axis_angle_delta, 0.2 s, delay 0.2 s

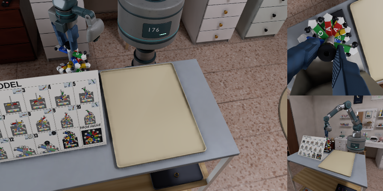R 426 -406 256, -1 0 -100, 62 79 0, 29. Base. Camera 1182 -360 962, -57 18 -80, 21 97 8

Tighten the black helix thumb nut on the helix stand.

position: 0.7 -1.2 -0.1; rotation: -0.01 0.00 -1.00 52.5; gripper: 2.4
base: 0.0 0.0 0.0
